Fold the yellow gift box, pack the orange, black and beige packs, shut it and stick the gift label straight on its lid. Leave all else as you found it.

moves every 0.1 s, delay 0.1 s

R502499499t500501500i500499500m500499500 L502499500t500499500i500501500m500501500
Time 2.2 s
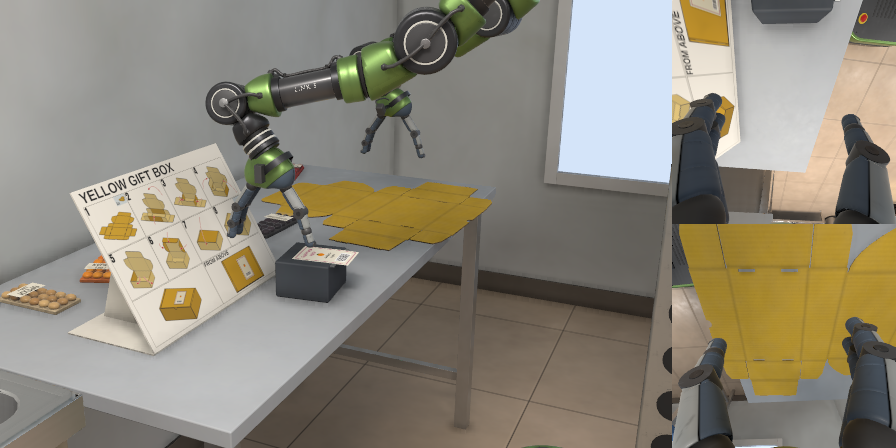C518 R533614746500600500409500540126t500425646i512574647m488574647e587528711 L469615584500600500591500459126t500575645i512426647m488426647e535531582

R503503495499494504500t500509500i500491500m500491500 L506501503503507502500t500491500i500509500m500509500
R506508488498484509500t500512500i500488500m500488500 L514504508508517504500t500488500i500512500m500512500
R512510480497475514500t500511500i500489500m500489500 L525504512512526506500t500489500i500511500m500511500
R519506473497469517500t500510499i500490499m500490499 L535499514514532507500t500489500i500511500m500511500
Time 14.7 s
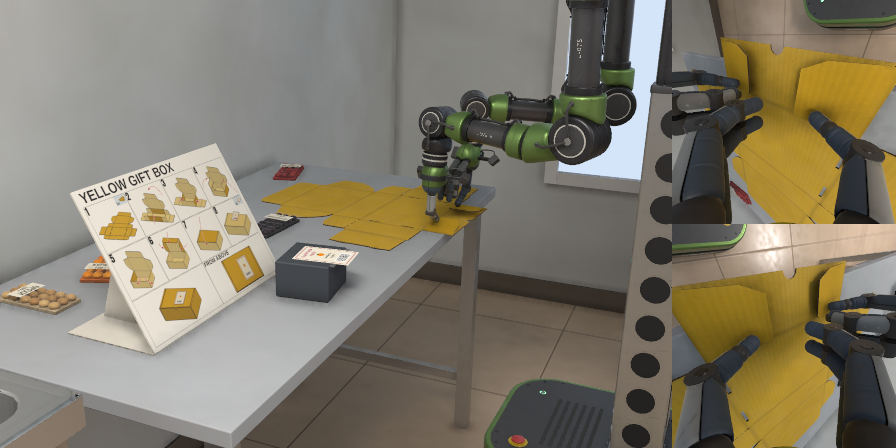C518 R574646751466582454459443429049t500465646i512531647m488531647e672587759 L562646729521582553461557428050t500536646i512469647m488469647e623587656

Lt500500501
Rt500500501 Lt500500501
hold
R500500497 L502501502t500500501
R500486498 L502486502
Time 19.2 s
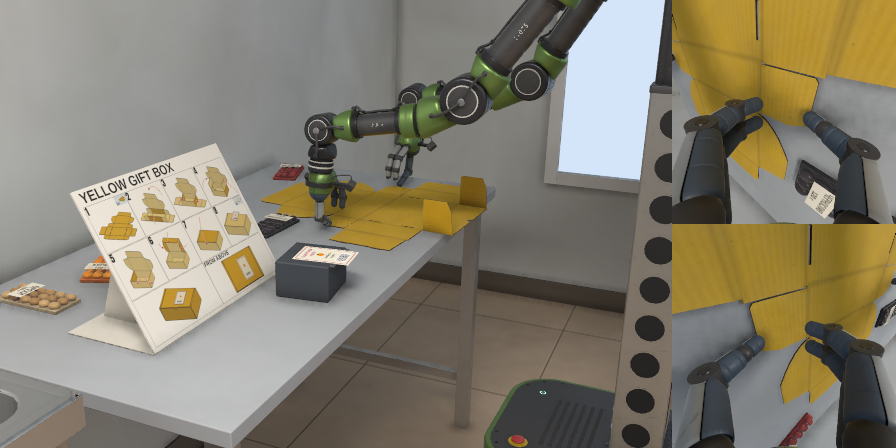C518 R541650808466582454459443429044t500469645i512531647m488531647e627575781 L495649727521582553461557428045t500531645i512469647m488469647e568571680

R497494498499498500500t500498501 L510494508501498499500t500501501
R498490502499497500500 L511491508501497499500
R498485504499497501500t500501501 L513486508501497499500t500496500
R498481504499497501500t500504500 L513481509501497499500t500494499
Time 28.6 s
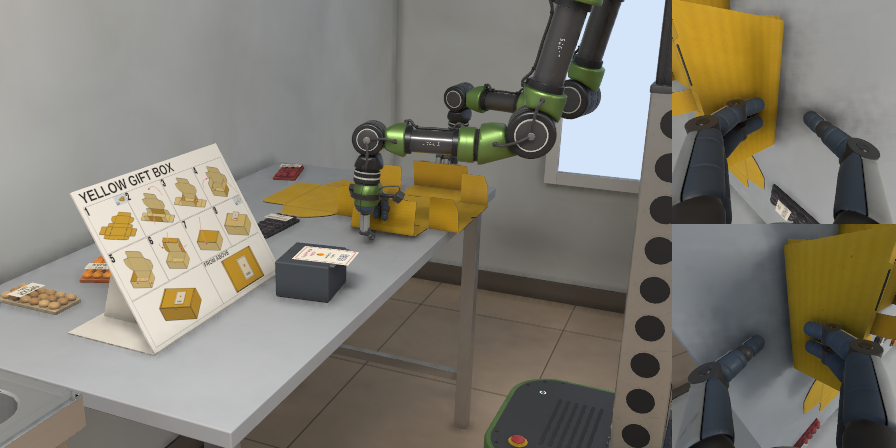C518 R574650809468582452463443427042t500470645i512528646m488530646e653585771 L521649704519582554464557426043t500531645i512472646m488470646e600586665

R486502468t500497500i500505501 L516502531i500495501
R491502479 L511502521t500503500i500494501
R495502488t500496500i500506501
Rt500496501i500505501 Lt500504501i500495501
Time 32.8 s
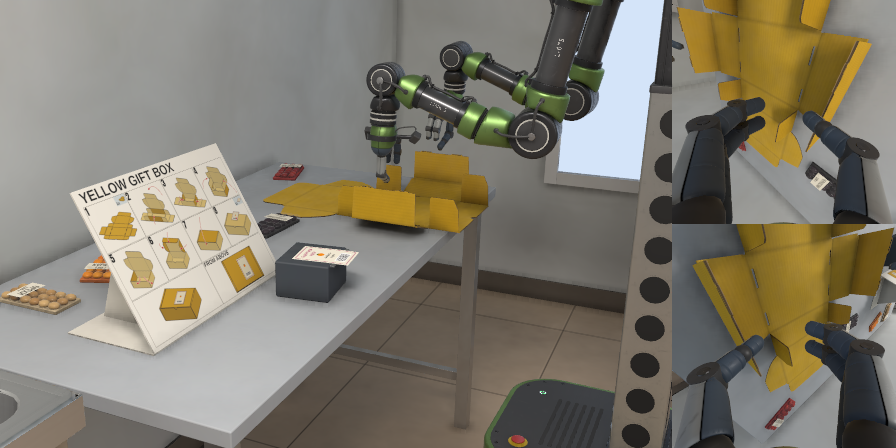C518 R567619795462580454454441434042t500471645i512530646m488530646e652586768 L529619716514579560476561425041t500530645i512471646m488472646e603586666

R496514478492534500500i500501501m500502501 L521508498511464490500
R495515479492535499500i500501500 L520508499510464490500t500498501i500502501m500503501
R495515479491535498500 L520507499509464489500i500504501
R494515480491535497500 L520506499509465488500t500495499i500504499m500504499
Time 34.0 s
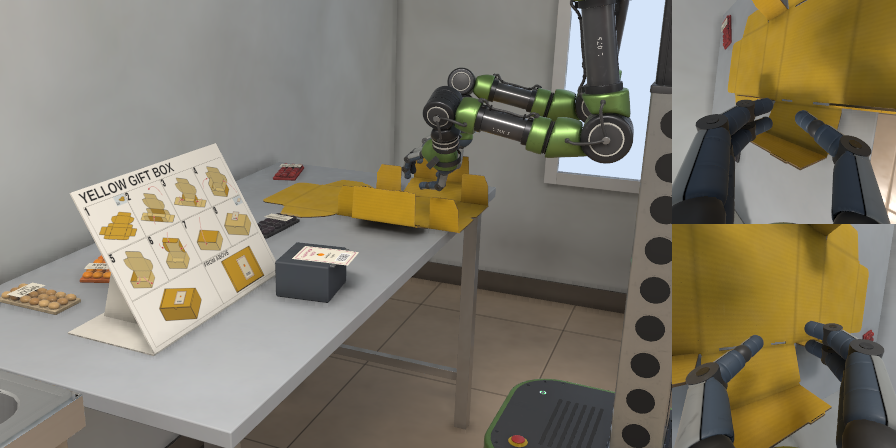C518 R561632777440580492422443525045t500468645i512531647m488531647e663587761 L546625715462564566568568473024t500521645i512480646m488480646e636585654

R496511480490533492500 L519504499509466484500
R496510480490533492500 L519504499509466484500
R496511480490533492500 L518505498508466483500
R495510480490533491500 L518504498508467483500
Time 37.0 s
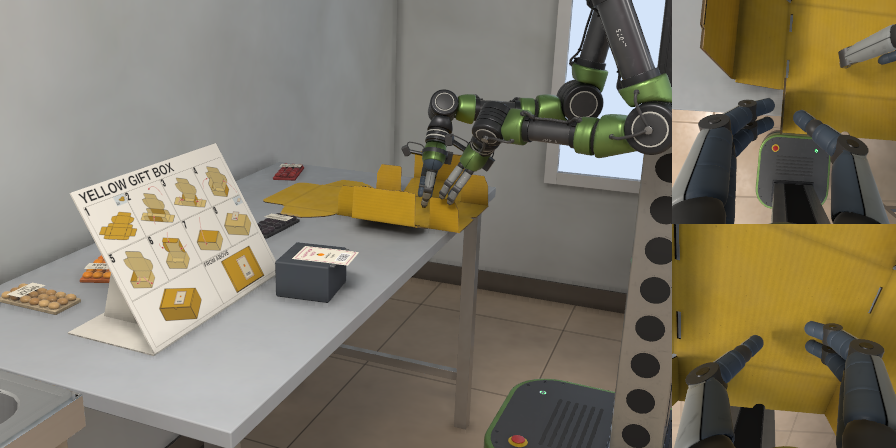C518 R556649754485598513512488599045t500468645i512531647m488531647e652586760 L566635713455587522544500590019t500518645i512482646m488482646e653577636

R501518501 L502520501t500495500i500504500m500504500
R501513500 Lt500495500i500504500m500504500
R501512501t500499501 Lt500495500i500504500m500505500
Rt500498502 Lt500495500i500504500m500505500
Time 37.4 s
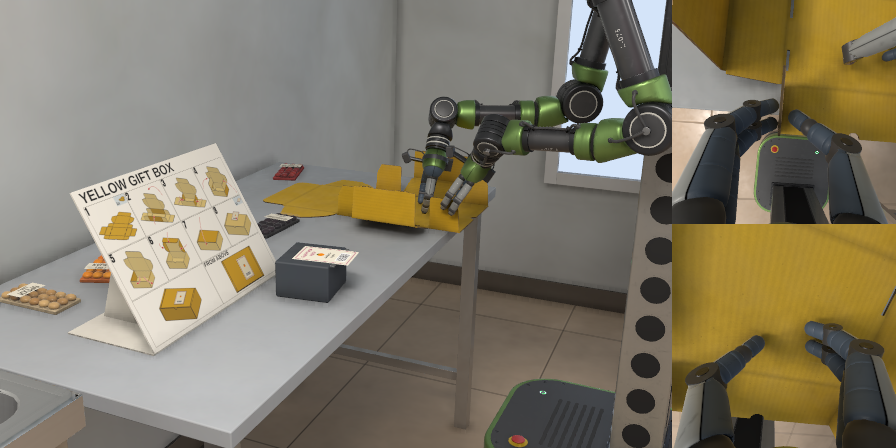C518 R556652754484598512511490599043t500470644i512531647m488531647e651586760 L567641713455587522544500590009t500513645i512486646m488487646e652577635

Rt500496503 Lt500495500i500505500m500505500
Lt500495500i500505500m500505500
Rt500495503 Lt500496500i500505500m500501500
Rt500494503 Lt500499500i500501500m500501500
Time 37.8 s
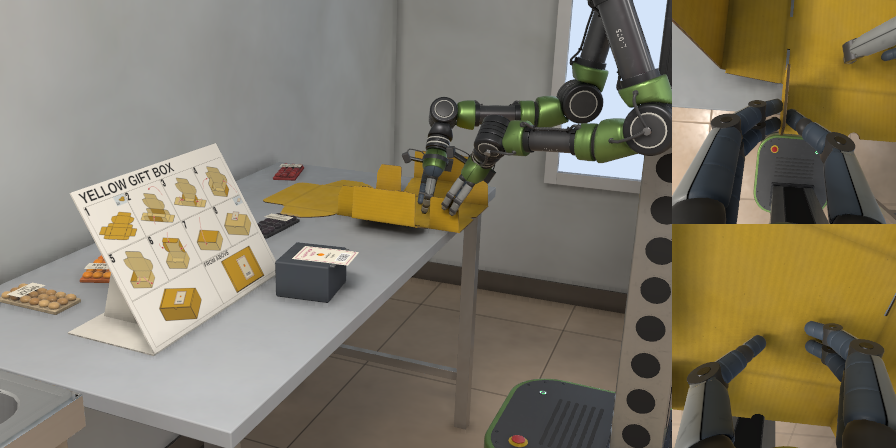C518 R556652754484598511511491599042t500471644i512531647m488531647e651586760 L567641713455587522544500590000t500508646i512491647m488491647e652577635

Rt500493503 Lt500493496i500505497m500506497
Lt500487493i500509495m500511495
Rt500492503 Lt500483491i500513494m500514494
Lt500485492
Rt500491503 L498500501
hold
Rt500490503 Lm500513494
L498500501
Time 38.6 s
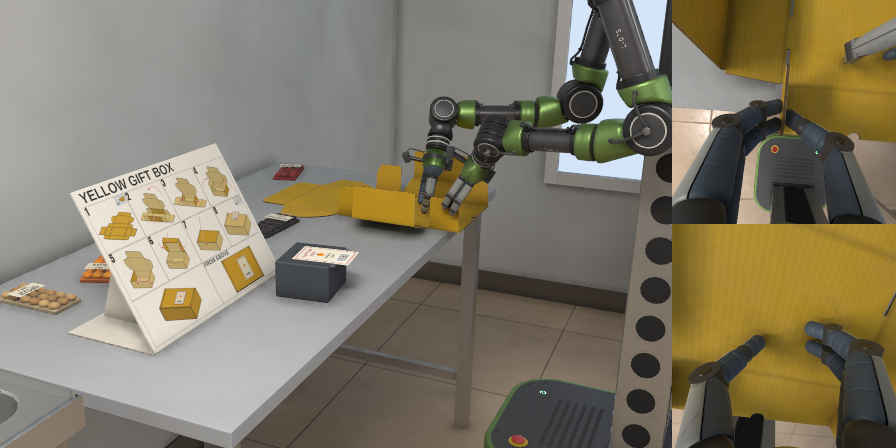C518 R556652754484598510511491599043t500470645i512531647m488531647e651586760 L567641713455587522544500590000t500506645i512492646m488492646e652577636

Rt500490503
Rt500489502
hold
Rt500488502
L497499501500500499500
L495497503499500497500
Rt500488502 L491494505497500494500
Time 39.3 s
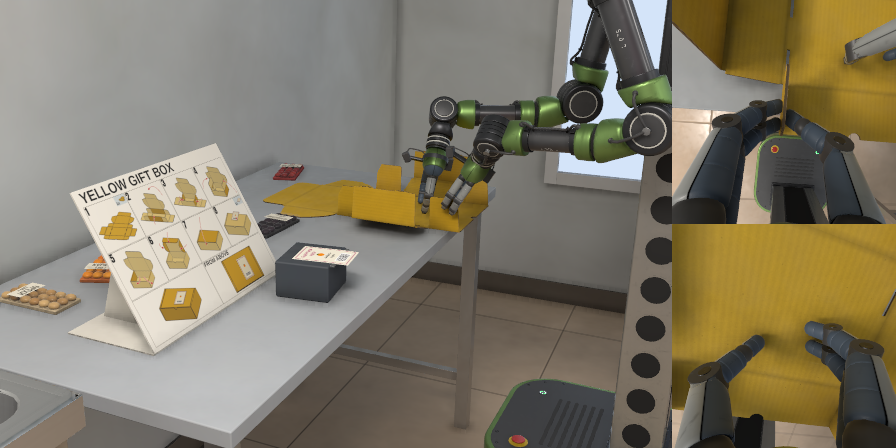C518 R556652755484598511511491599044t500469645i512531647m488531647e651586760 L566641713455587522544500590000t500506645i512492646m488492646e652577636

L487492507496500492500
Rt500487502 L482491509495500489500
L477490511494500487500
L472491513492500484500
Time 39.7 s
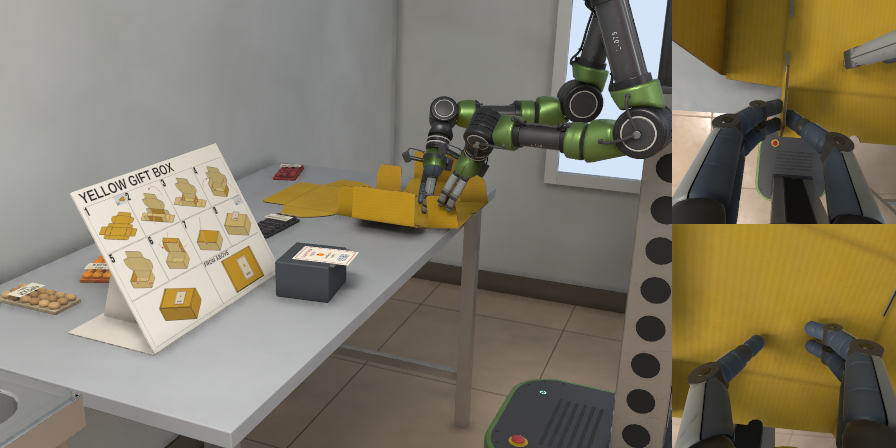C518 R556652755484598511511491599044t500469645i512531647m488531647e651586760 L565640714461590519544500590000t500506645i512492646m488492646e648580640

Rt500487502 L468493515491500483500
L466496516491500482500
Rt500486502 L465500516491499482500
L467504515492499483500
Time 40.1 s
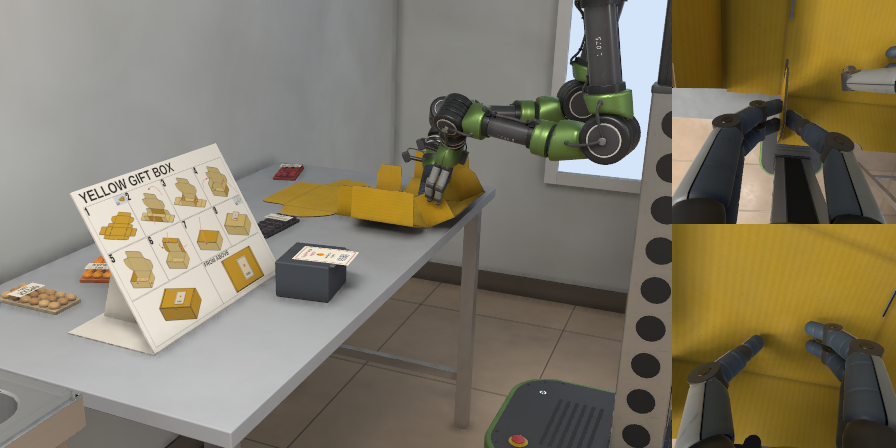C518 R555652755484598511511491599044t500469645i512531647m488531647e651586760 L557637718479597510544500590000t500506644i512492646m488491646e633586651

L471507514492500484500
L478507511494500488500
Rt500486502 L486506507i500514493
hold
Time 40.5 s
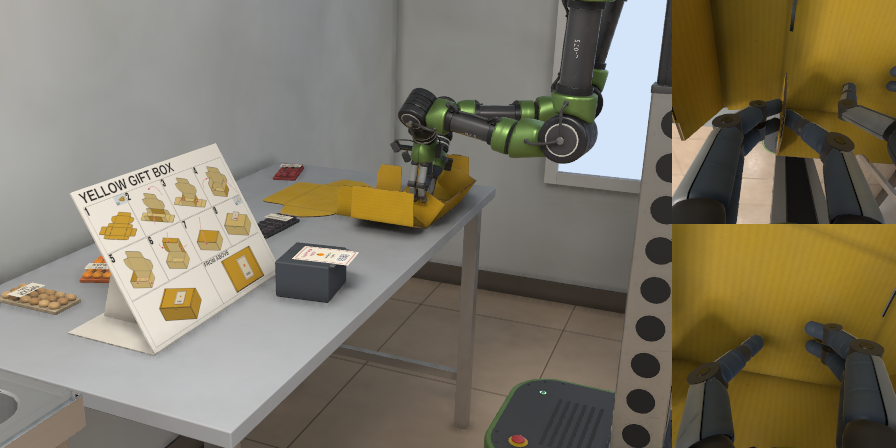C518 R555652755484598511511491599045t500469645i512531647m488531647e651586760 L548637722497600502544500590000t500506644i512491647m488491646e616587662

L496503501500500499500
hold
Rt500485502
hold
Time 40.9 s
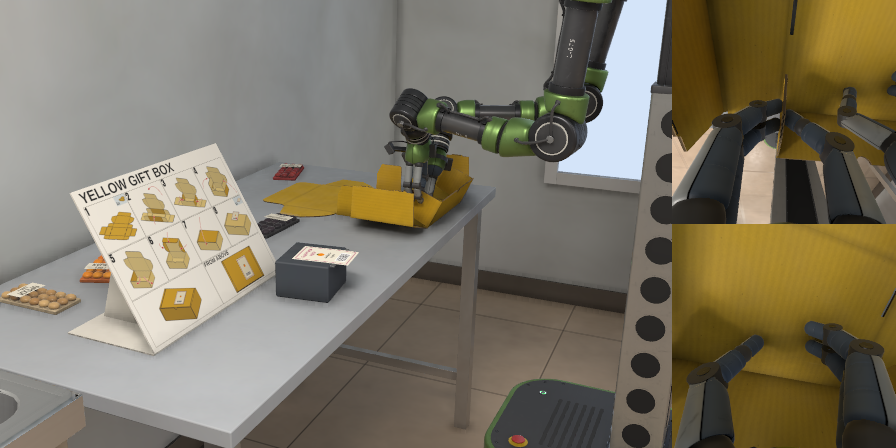C518 R555652755484598511511491599045t500469645i512531647m488531647e651586760 L547638723500600500544500590000t500506644i512491647m488491646e613587663

L501497500501500502500t500493497i500507497m500507498
L506486497503500505500t500500501i500501500m500501500
L510474495504500508500t500501500i500498500m500499500
L512463494505500509500t500502499i500497499m500498499
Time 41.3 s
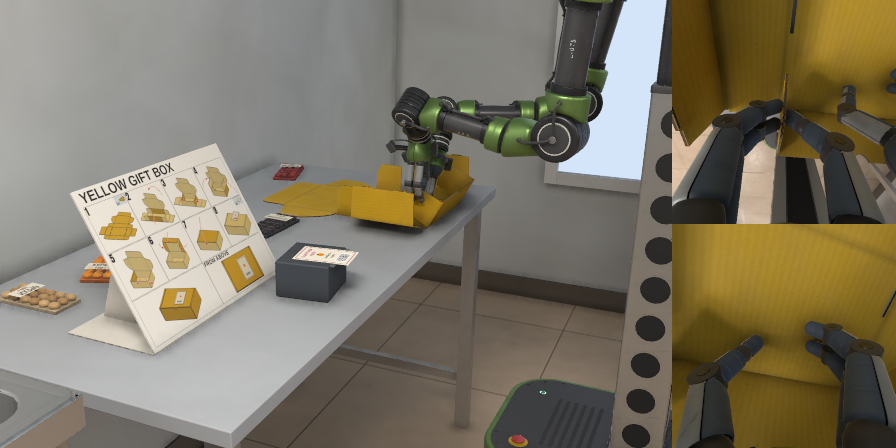C518 R555652755484598511511491599045t500468645i512531647m488531647e651586760 L548636722498600501544500590000t500508645i512491647m488490646e614587663

L506464497t500503499i500496500m500497500
L496473501501500502500t500509500i500492500m500492500
L480486509499500497500t500512501i500490501m500490501
L464498516497500494500t500510501i500492500
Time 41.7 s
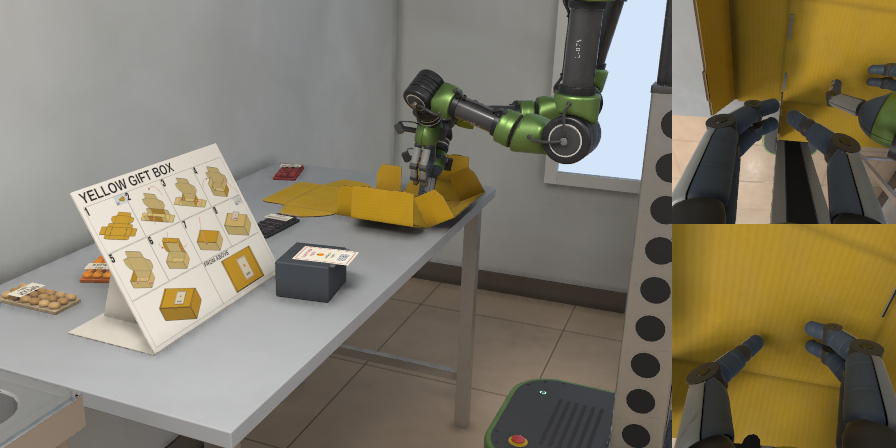C518 R555652755484598511511491599045t500468645i512531647m488531647e651586760 L550626722491599504544500590008t500511645i512487647m488487646e619587660

L450507523495500491500
L438513529494500488500t500503500
Rt500485503 L432514532494500487500
L431514532494500488500
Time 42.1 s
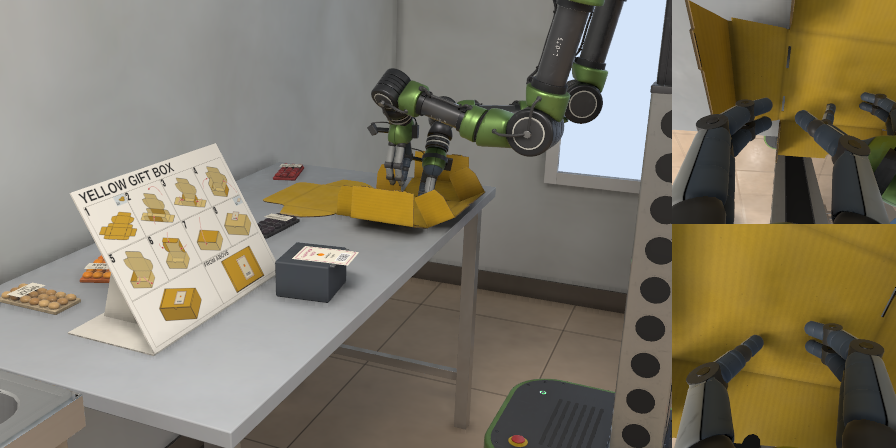C518 R555652755484598511511491599045t500468645i512531647m488531647e651586760 L534628729501600499544500590025t500521645i512479647m488479647e602586669

L437513529495500489500
L446511525496500491500
Rt500484502 L460508518497500494500
L477505510
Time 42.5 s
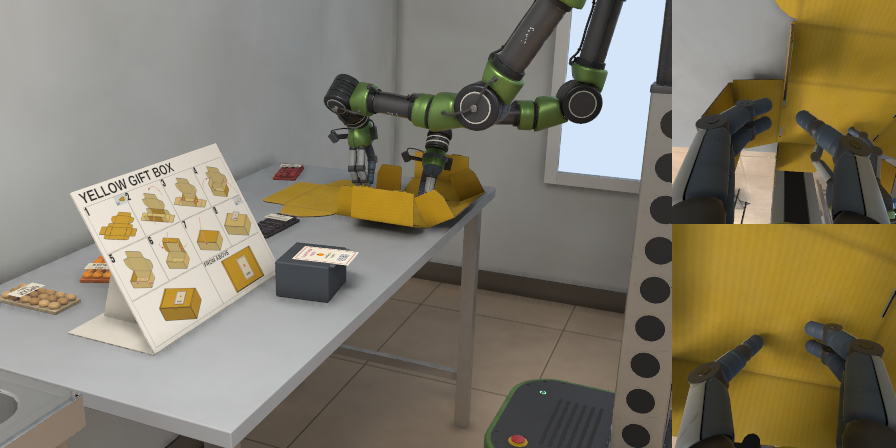C518 R555652755484598510511491599045t500468646i512531647m488531647e651586760 L516632737513599494544500590026t500522645i512479647m488479647e577575683

hold
L497501500
L499500499500500500500
hold
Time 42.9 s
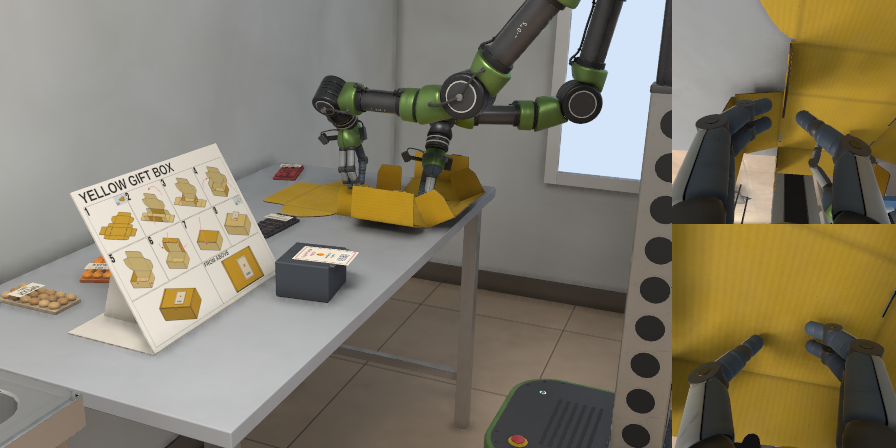C518 R555652755484598510511491599045t500468646i512531647m488531647e651586760 L511633740515599492544500590026t500522645i512479647m488479647e569570687

hold
Rt500484501
hold
hold
L501501499
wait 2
L500500499
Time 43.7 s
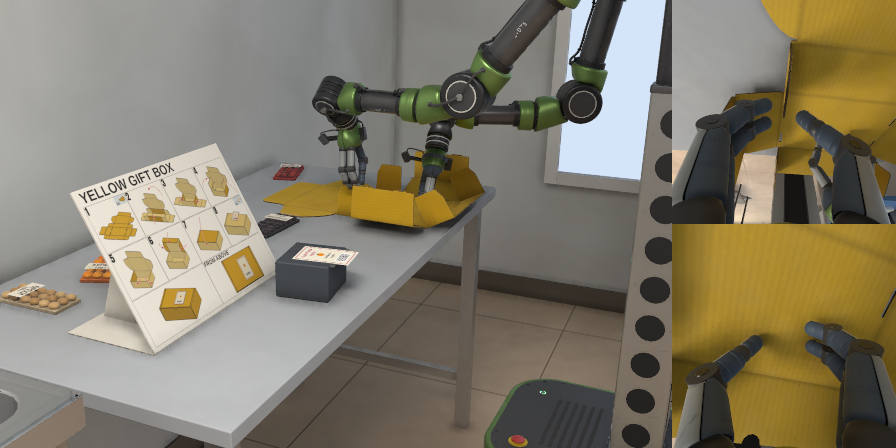C518 R555652755484598510511491599046t500468645i512531647m488531647e651586760 L511633740516598492544500590026t500522645i512479647m488479647e569570687

Rt500485502
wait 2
L498513499t500495500i500505500m500505500
L496526500500501500500
Rt500485503 L497536500t500495500i500505500m500505500
L498536501t500495500i500505500m500505500
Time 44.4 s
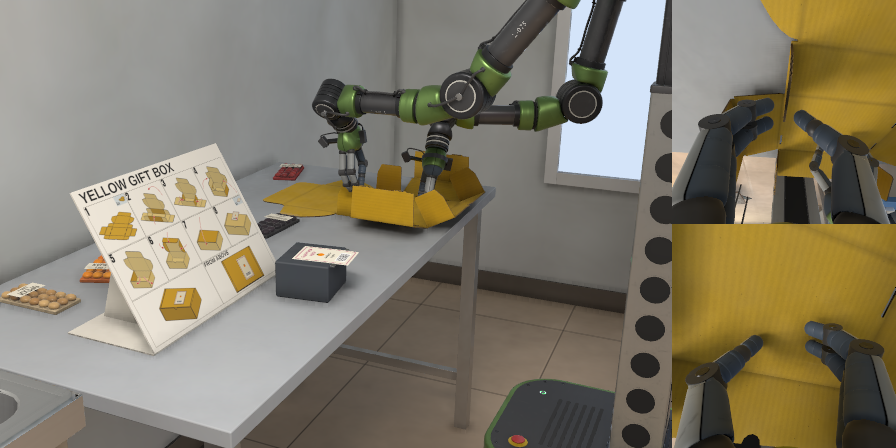C518 R555652755484598511511491599046t500468645i512531647m488531647e651586760 L510636740516598492544500590020t500519645i512482647m488482647e569569687

L500526502t500495500i500505500m500505500
Lt500495500i500505500m500505500
Lt500495500i500505500m500506500
L500502500t500495500i500505500m500506500
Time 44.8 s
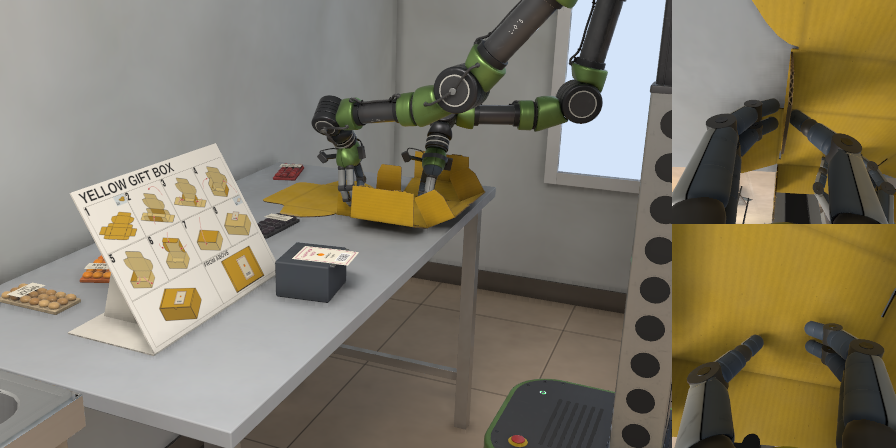C518 R555652755484598510511491599045t500468646i512531647m488531647e651586760 L510645740516598492545500590008t500513645i512487647m488488647e566567689

Lt500495500i500506500m500506500
Lt500495500i500506500m500502500
Lt500497498i500503498m500504498
Rt500484502 Lt500491495i500507496m500509496
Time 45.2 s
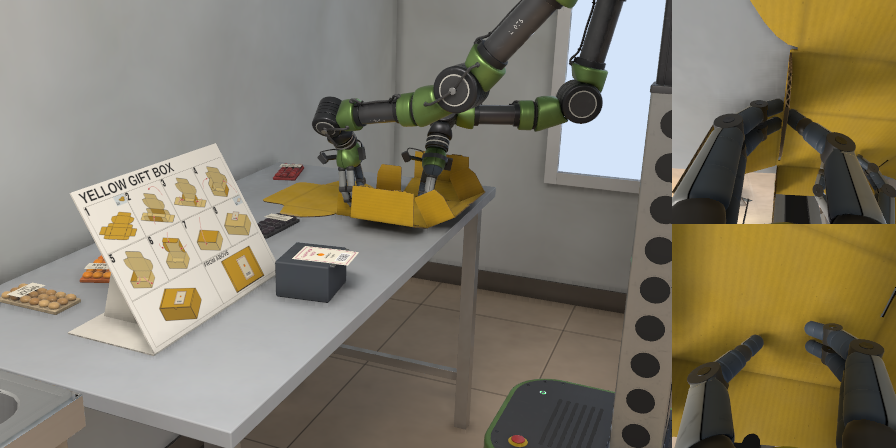C518 R555652755484598510511491599045t500468646i512531647m488531647e651586760 L510645740515598492545500589000t500509646i512492648m488492648e566567689

Lt500485491i500511493m500513493
Lt500484491i500512494m500513493
Lt500485492m500514494
L502498499502500502500
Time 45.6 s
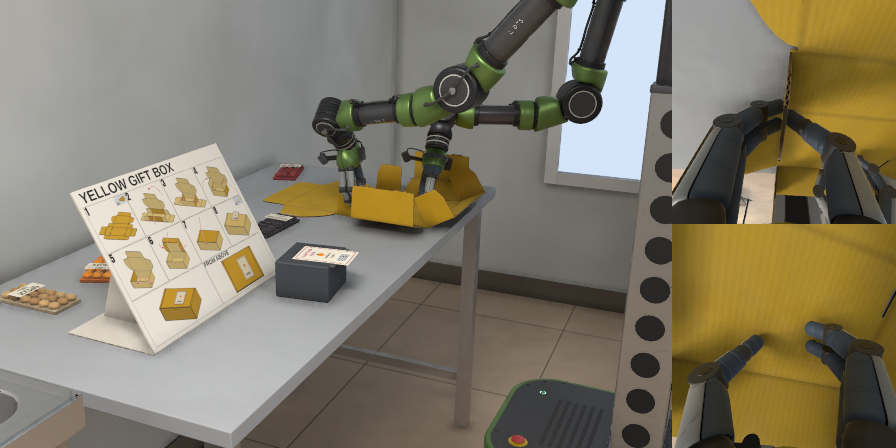C518 R555652755484598510511491599045t500468646i512531647m488531647e651586760 L510646740515598492545500589000t500507644i512493646m488493646e566567689

L505497497503500505500
L510496495505500510500
Rt500484501 L514496492507500514500
L519497490509500517500
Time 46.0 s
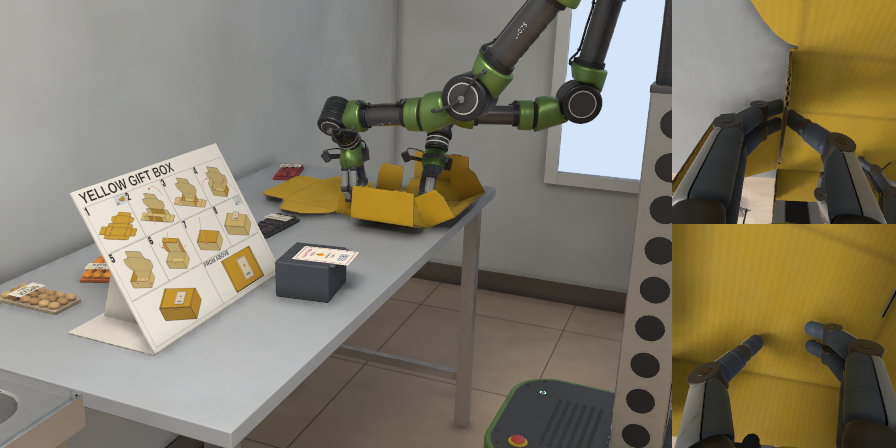C518 R555652755484598510511491599045t500468646i512531647m488531647e651586760 L511645740509599495545500589000t500507644i512493646m488493647e571571687

L522498488510500520500
L525501488511500521500
Rt500487502 L527504487512500522500
Rt500490502 L527508488512500523500
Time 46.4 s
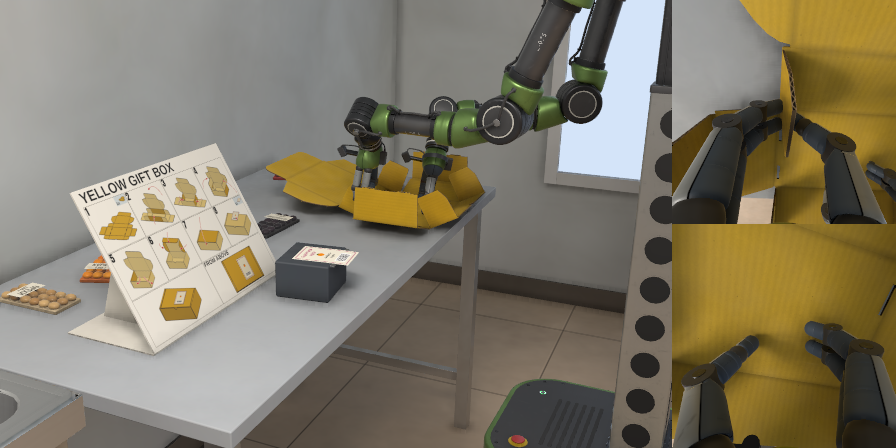C518 R555652755484598510510492599052t500461645i512531647m488531647e651586760 L516644737487599506544500590000t500507644i512492646m488493647e588581677

Rt500495502 L527513488512500523500
Rt500500502 L524517489511500522500
R503512502504501499500t500503502 L522520490510501519500
Rt500506502 L518522492508501515500
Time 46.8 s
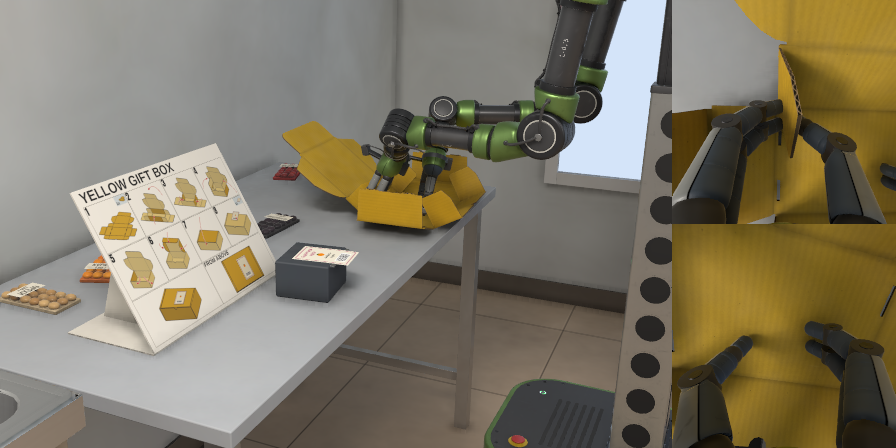C518 R555652754484598509511493599058t500456646i512531647m488531647e651586760 L522645734461590519544500590000t500508644i512492645m488494646e608587666

Rt500508501 L514523493505501511500
R502513502t500510501 L509522495503500506500
Rt500512500 L506521497
Rt500513500 L503520499
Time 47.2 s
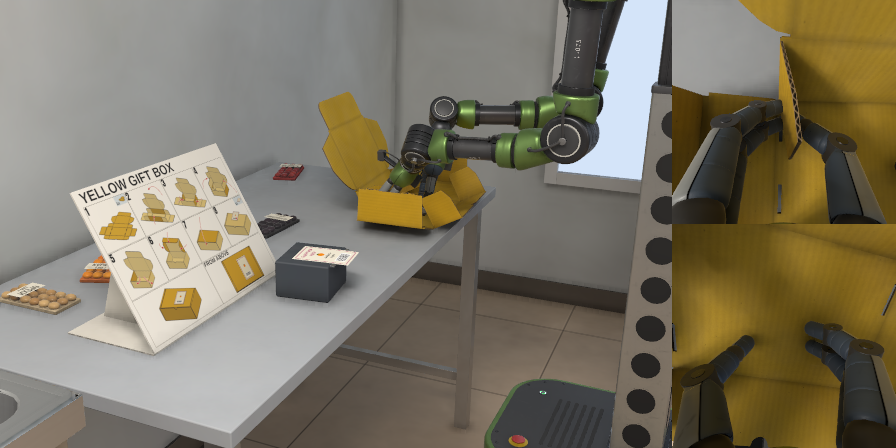C518 R555652754483598509511493599056t500458647i512531647m488531647e651586760 L525648732449582525544500590000t500508644i512492645m488494646e618587660

Rt500515499 L501518500
Rt500516499
Rt500517499
Rt500518499 L498513502
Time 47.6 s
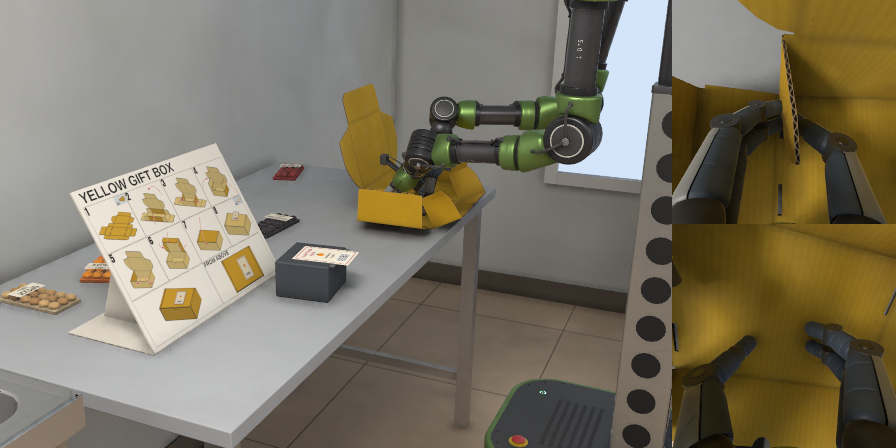C518 R555652753483598509511493599053t500460646i512531647m488531647e651586760 L526650732449582526544499590000t500508644i512492645m488494646e619587660

Rt500518498
Rt500516498
Rt500513498
hold
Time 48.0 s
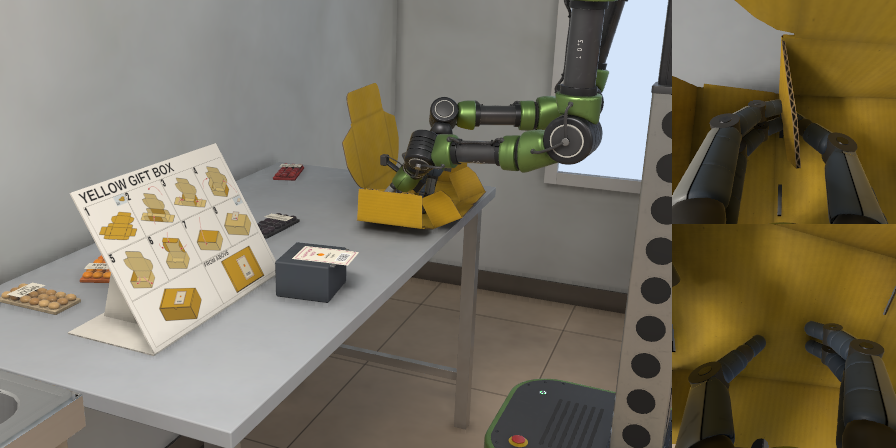C518 R555652753483598510511492599041t500472645i512531647m488531647e651586760 L526650732449582526544499590000t500508644i512492645m488494646e619587660

R502506505t500508500i500495500m500494500
R503491505503500499500t500504501
R506476508503502502500i500495500
R512464516503505510500i500495500m500494500
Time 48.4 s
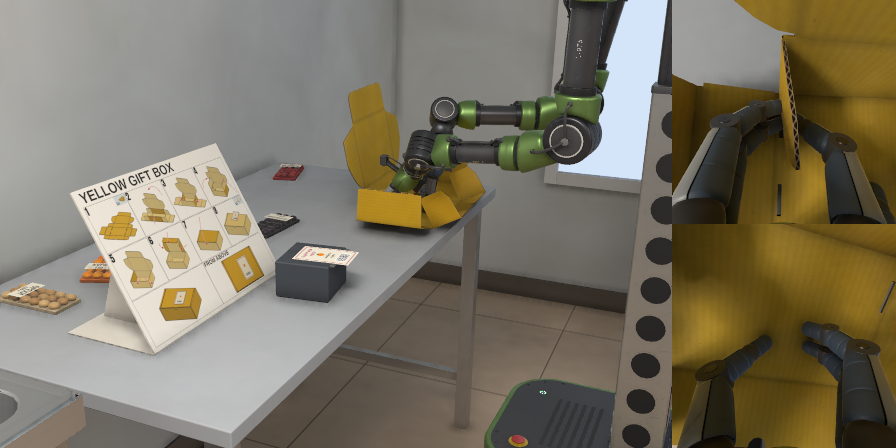C518 R556652755484598512512490599031t500478645i512527646m488527647e652586760 L526651732449582526544499590000t500507644i512492645m488494646e619587660

R522457525503508518500i500495500
R534455534503511524500t500502500i500499500m500498499
R542456539504514528500t500500501i500499500m500498499
R545461540504515528500t500499500i500498500m500499500
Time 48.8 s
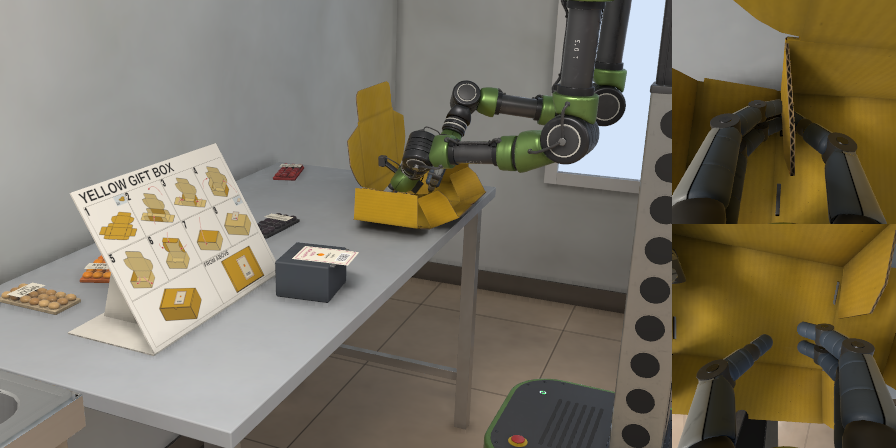C518 R562639763468593516522491597026t500479645i512523646m488522646e666587759 L526651733449582526544500590000t500507644i512492645m488494647e619587660

R546470535503515526500i500498500
R545483526502515522500
R540494517501513518500
R528500509501509512500
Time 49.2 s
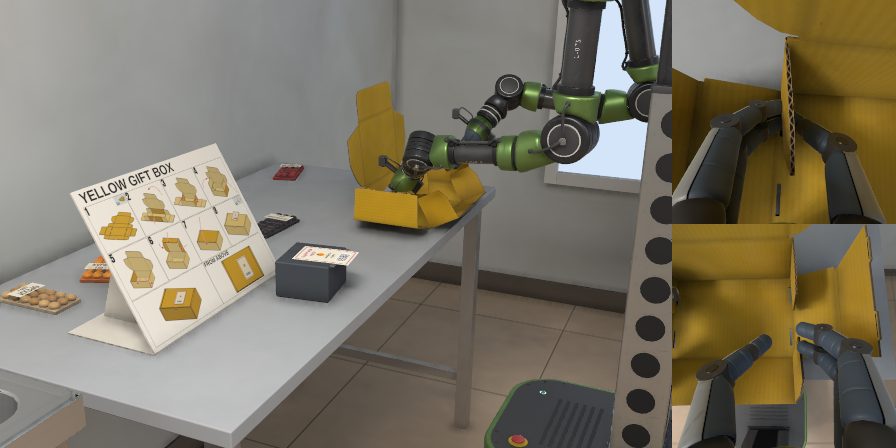C518 R576629773447581525539497592026t500478645i512521646m488521647e692584752 L526651733449582526544500590000t500507644i512492645m488494647e619587660

R515501505
hold
hold
R500501500500501500500
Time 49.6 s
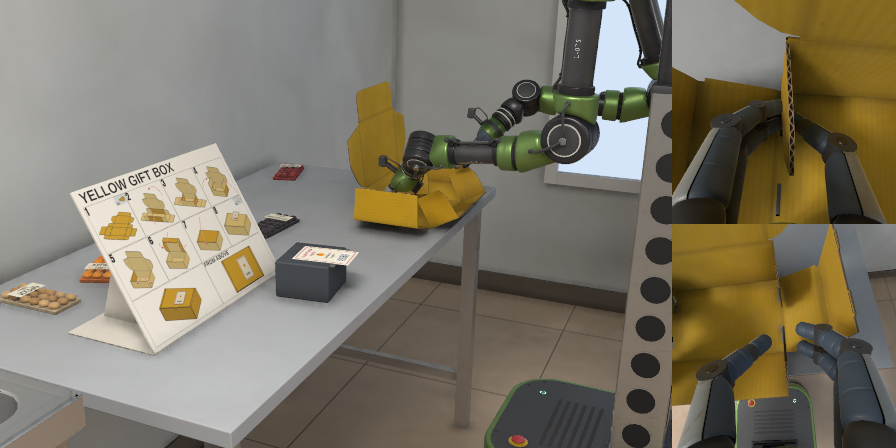C518 R581629775442576529544500590026t500478645i512521646m488521647e702580747 L526651733449582526544500590000t500507644i512492645m488494647e619587660

hold
hold
hold
R499511499500499500500t500504500i500495500m500495500
R499521498500498500500
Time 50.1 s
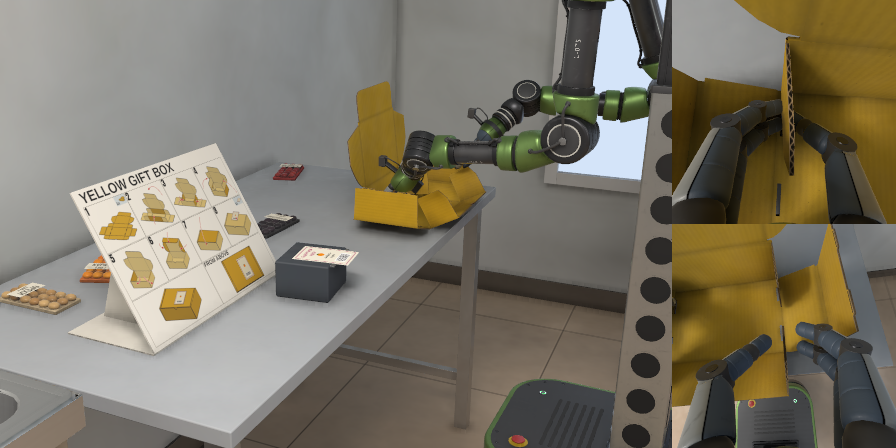C518 R582629775443576529545500589026t500478645i512521646m488521647e703580747 L526651733449582525544500590000t500507644i512492645m488494647e619587660

R499529498t500504500i500495500m500495500
R500529499t500504500i500495500m500495500
R500521500500499500500t500504500i500495500m500495500
Rt500504500i500495500m500495500
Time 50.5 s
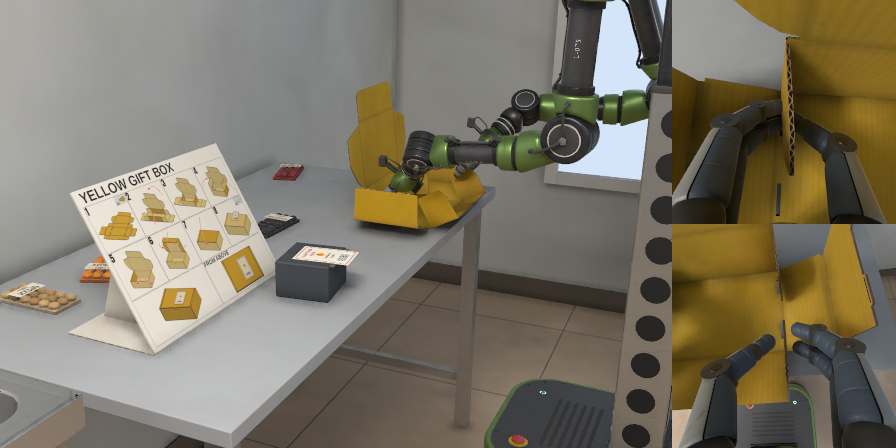C518 R581637774442576528543500590016t500482645i512515647m488516647e702580748 L526651733449582525544500590000t500507644i512492645m488494647e619587660

Rt500504500i500495500m500495500
Rt500504500i500495500m500495500
Rt500504500i500495500m500494500
Rt500504501i500495500m500494500
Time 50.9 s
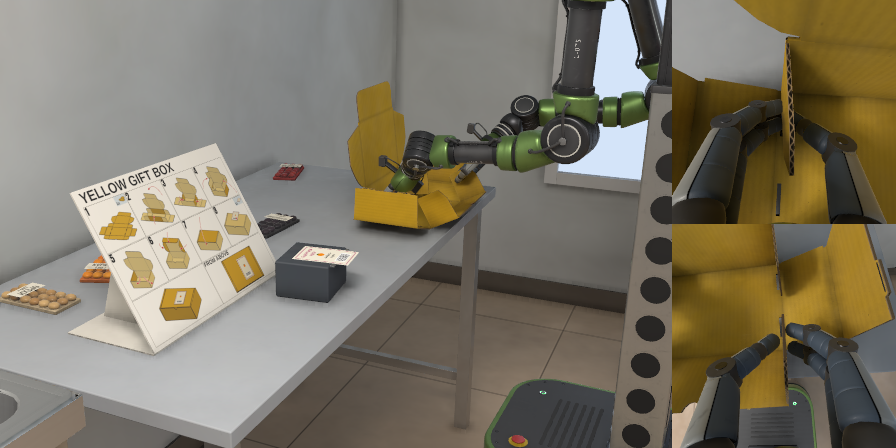C518 R581639774442576528543500590005t500487645i512510647m488510647e701580748 L526651733449582525544500590000t500507644i512492645m488494647e619587660

Rt500504501i500496500
Rt500502499i500498499m500497499
Rt500509495i500493496m500493496
Rt500515492i500488494m500488494
